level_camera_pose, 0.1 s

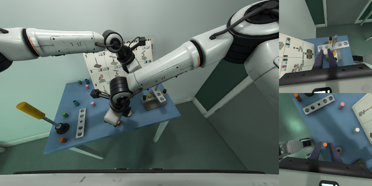R -114 448 201, -24 97 9, 34 0 94, 36. L 42 346 387, 52 84 17, 32 -1 -95, 19. Base. Head 0 50. Camera 1307, 0 76 64, 100 0 0
R471612300476597509534500594036 L511587347552584517532499405019 B500500500 E500500

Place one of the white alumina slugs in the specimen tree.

L518587347554583516529500404013
